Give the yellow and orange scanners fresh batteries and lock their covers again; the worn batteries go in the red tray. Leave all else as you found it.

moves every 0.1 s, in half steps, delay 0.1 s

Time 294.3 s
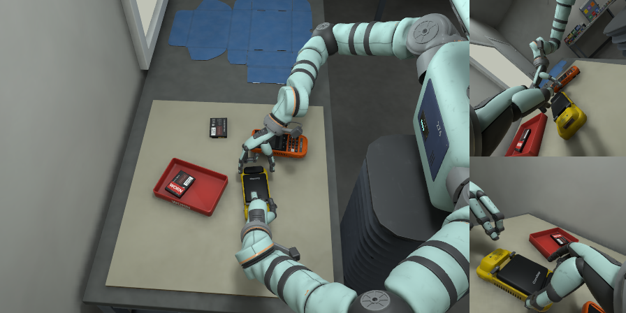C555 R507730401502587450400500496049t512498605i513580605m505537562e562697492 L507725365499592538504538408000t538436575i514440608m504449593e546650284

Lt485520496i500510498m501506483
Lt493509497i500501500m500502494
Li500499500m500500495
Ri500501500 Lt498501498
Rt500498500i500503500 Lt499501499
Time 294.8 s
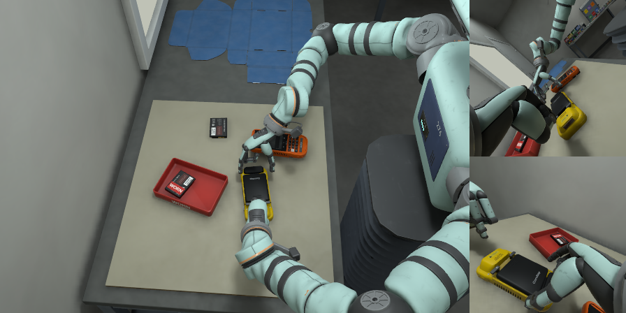C555 R507730401502587450400500496049t512498605i513580605m505537562e562697492 L507725365499592538504538408000t520462570i515459605m505464563e546650284

Rt500495499i500506499 Lt499501499i500499500
Rt500493499i500506499 Li500499500
Rt500494499i500505499 Lt499499498i500499500
Li500499500
Lt499499499i499498501
hold
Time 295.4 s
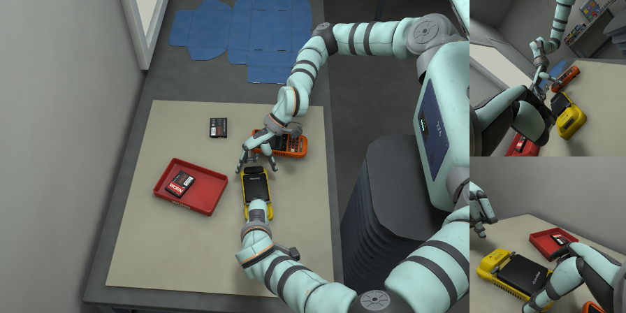C555 R507730401502587450400500496061t512490603i513589604m505537562e562697492 L507725365499592538504538408000t519464568i515463604m505463562e546650284

Lt499499499i500499501
R502498494508500500500t500505501i500494501 Li500499500
R502498486518500502500t501509500i500489498 Li500499500
R502498480526498502500t500509498i500490495 L502496500
R502500478528498502500t500506496i500497497 Li500501500
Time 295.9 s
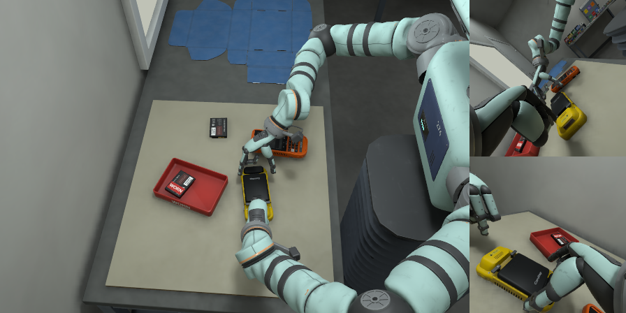C555 R507730400502591458400500496049t513497604i513579605m505537562e559697489 L507725365499592538504538408000t518463567i515461604m505463562e546650284

R502500478528500502500t500509499i500496501
R502500478528500502500t502525498i502477498m500500498 Li500500501
R504500478526500500500t500503499i500497499m499500500
R504500480526500500500t501515497i501486497m500500499
R504500480528500502500t503527491i503474491m500500497
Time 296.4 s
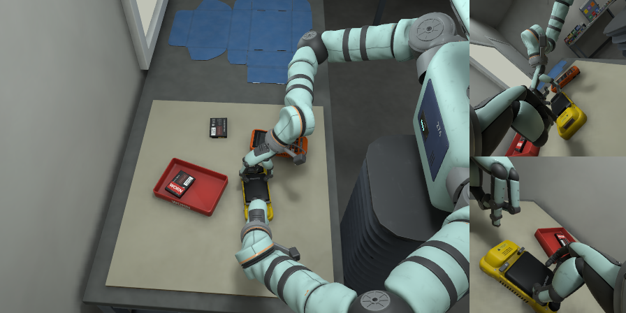C555 R507731394501599483400500495026t513513601i513566602m505536562e550693477 L507725365499592538504538408000t518463567i515461604m505463562e546650284

R502500478528500502500t504535487i504466486
R502498484520500502500t498478500i498522500m500500497
Rt498490500i499503496m500500503
Rt499496494i499504495m500500504
Rt501502492i500499493
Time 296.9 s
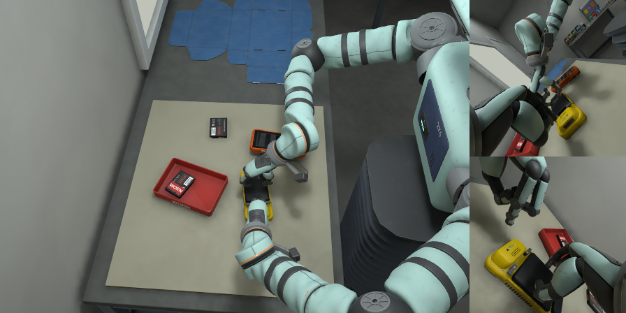C555 R507732391500600501400500495012t514521598i514554596m505536560e545689466 L507725365499592539504539408000t518463567i515461604m505463562e546650284

Rt500493494i499511497
Rt499486499i498516499
R502498500t498483503i498517504
Rt499484508i499515508
hold
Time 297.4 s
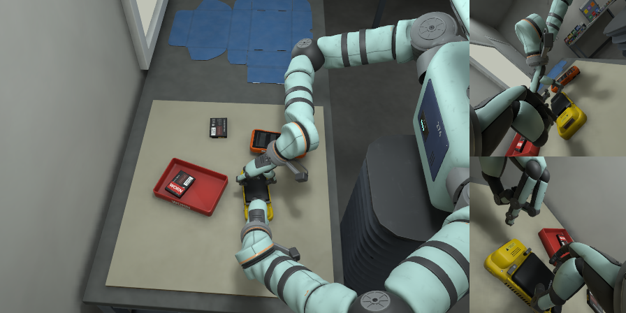C555 R507732391500600500400500495031t513510594i513570594m505537562e545690466 L507725365499592539504539408000t518463567i515461604m505463562e546650284

hold
R500508504500498500500i500501501
R498520504500496500500
R500520502
R502514502
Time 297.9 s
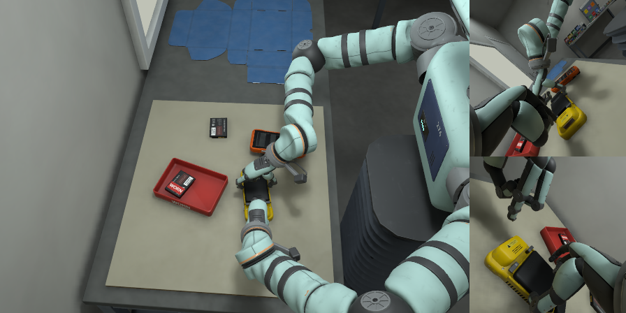C555 R507735391500600500400500494043t513502599i513577600m505537562e545691466 L507725365499592539504539408000t518463567i515461604m505463562e546650284

R502508502
R502504502
R502502502t500501500
R502502502
hold
Rt500503500i501496500
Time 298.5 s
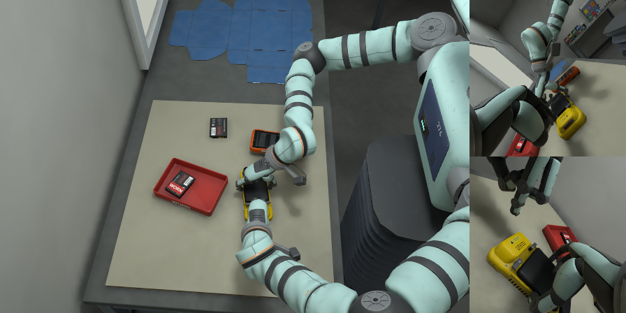C555 R507737391500600500400500493043t513502599i512578599m505537562e546692466 L508725365499592539504539408000t518463567i515461604m505463562e546650284

Rt500507500i501492500m500500499
Rm500500498
Rm500500497
R502502500
Rm500500498
R502502500
R502500498
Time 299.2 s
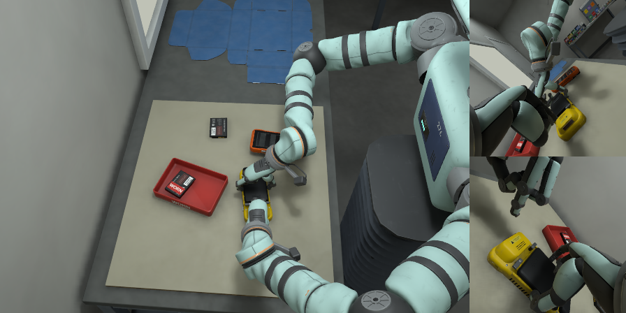C555 R507737391500600500400500493040t513504599i513576599m505537559e546692466 L508725365499592539504539408000t518463567i515461604m505463562e546650284

hold
R504496500
R504494500
R502492500
R502488500t501506500i500493500m500500499
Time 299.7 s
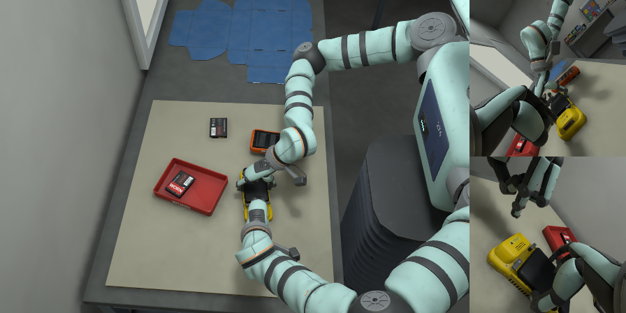C555 R507736390500600500400500493040t513504599i513576599m505537558e546692466 L507725365499592539504539408000t518463567i515461604m505463562e546650284

R504484500t501507500i500492500
R504480500t500509500m500500498
R502476500i500491500
R502476500t501511499i501490499
R502484502
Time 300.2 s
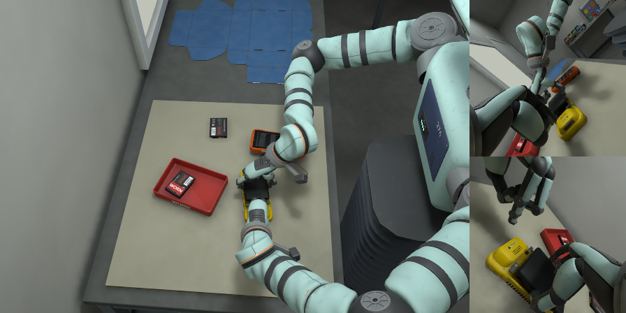C555 R507732390500600500400500493039t513504599i512575599m505537557e545690465 L507725365499592539504539408000t518463567i515461604m505463562e546650284

Rt501512499i501488499m500501498
hold
Rt500514499i501486499
R510498502
R544498506t500515499i501484499m500500499e502498510
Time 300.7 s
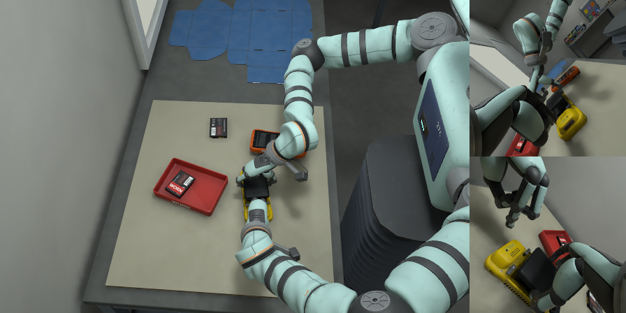C555 R507731390500600500400500493039t513505599i513575599m505538555e544689465 L507725365499592539504539408000t518463567i515461604m505463562e546650284

R582498510500498500500
R598498512
R596502512
R572522510
R546542508
